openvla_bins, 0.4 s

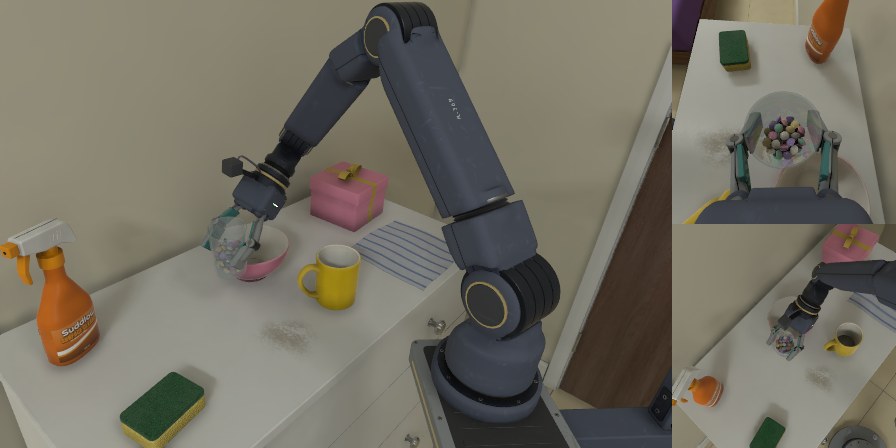R -186 46 806, -53 84 -11, -77 -42 47, 59. Camera 574, 6 -87 -49

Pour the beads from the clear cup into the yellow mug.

189 96 167 187 89 115 133
